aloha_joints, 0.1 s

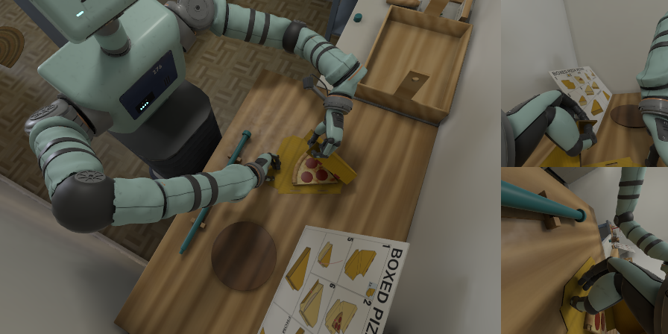R joints 129 40 -127 102 -146 -12 -138, 517 35 836, 39 19 -90, -33 94 6, 21, tips 13 23 104, 17 56 105, 4 56 105. L joints 65 49 -25 91 119 -66 22, 596 83 972, -16 -66 -73, -74 57 -36, 0, tips 15 -27 91, 17 -39 90, 6 -38 54. Torso joints 142. Base. Camera 661 -183 1548, -27 25 -93, 80 59 -8
[1.139, 0.859, -0.432, 1.592, 2.078, -1.144, 0.391, 0.00, 0.015, -0.027, 0.091, 0.017, -0.039, 0.090, 0.006, -0.038, 0.054, 2.246, 0.695, -2.211, 1.785, -2.547, -0.206, -2.409, 0.26, 0.013, 0.023, 0.104, 0.017, 0.056, 0.105, 0.004, 0.056, 0.105, 0.142, 0.000, 0.000, 0.000]

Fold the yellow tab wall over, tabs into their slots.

[1.207, 0.851, -0.536, 1.635, 1.934, -1.154, 0.472, 0.00, 0.016, -0.038, 0.086, 0.018, -0.032, 0.085, 0.005, -0.038, 0.054, 2.219, 0.687, -2.207, 1.768, -2.549, -0.212, -2.415, 0.35, 0.020, 0.018, 0.105, 0.019, 0.061, 0.105, 0.004, 0.057, 0.105, 0.141, 0.000, 0.000, 0.000]
